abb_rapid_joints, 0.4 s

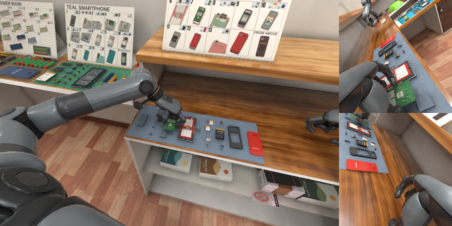R joints 32 61 -13 93 87 -78 -33, 609 -330 83, 0 0 -100, 59 81 0, 25, tips 17 18 107, 27 75 109, 6 44 75, -13 40 66. L joints 29 69 -30 119 92 -64 -29, 506 185 33, 0 0 -100, -30 95 0, 23, tips 17 -19 108, 26 -72 109, 6 -44 64, -14 -42 56. Torso joints 531. Base. Camera 125 32 506, 65 27 -71, 39 -92 0
T_ROB_R: MoveAbsJ [32.0,60.7,-13.3,93.2,87.4,-78.3,-32.9], vmax, fine, tool0;
T_ROB_R: g_MoveTo 25.4;
T_ROB_R: Set_thumb [16.9,17.5,107.5];
T_ROB_R: Set_index [26.6,75.1,108.9];
T_ROB_R: Set_middle [5.6,43.7,74.9];
T_ROB_R: Set_ring [-13.1,40.2,66.4];
T_ROB_L: MoveAbsJ [28.6,69.3,-29.8,119.4,92.2,-63.9,-29.1], vmax, fine, tool0;
T_ROB_L: g_MoveTo 22.7;
T_ROB_L: Set_thumb [16.8,-18.9,107.9];
T_ROB_L: Set_index [26.3,-72.3,109.1];
T_ROB_L: Set_middle [5.6,-44.0,63.6];
T_ROB_L: Set_ring [-13.5,-42.2,56.3];
Set_torso [531.1];
Set_base [0.0,0.0,0.0];

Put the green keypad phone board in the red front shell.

T_ROB_R: MoveAbsJ [32.0,60.7,-13.3,93.3,87.4,-78.3,-32.9], vmax, fine, tool0;
T_ROB_R: g_MoveTo 25.6;
T_ROB_R: Set_thumb [17.0,17.6,108.3];
T_ROB_R: Set_index [26.1,75.2,108.9];
T_ROB_R: Set_middle [5.6,43.8,74.5];
T_ROB_R: Set_ring [-13.1,40.2,66.5];
T_ROB_L: MoveAbsJ [35.2,60.2,-37.7,118.6,82.4,-63.9,-20.3], vmax, fine, tool0;
T_ROB_L: g_MoveTo 7.9;
T_ROB_L: Set_thumb [17.4,-23.7,106.7];
T_ROB_L: Set_index [25.3,-67.3,107.1];
T_ROB_L: Set_middle [5.6,-44.0,63.5];
T_ROB_L: Set_ring [-13.4,-42.3,56.2];
